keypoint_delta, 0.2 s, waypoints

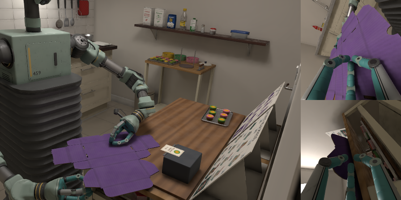R -172 662 761, 99 -11 5, 1 50 87, 17, tips 0 -17 147, 14 8 146, -15 9 146. L -116 598 1002, -59 42 -69, -52 45 72, 6, tips 0 11 146, 9 -5 147, -10 -5 147. Base. Camera 1454, 3 37 93, 100 -8 0

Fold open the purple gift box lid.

R540497504500498495501502503t500500500i501500501m500500501 L500511500499503504503499497i500500500m500500500 B500500500
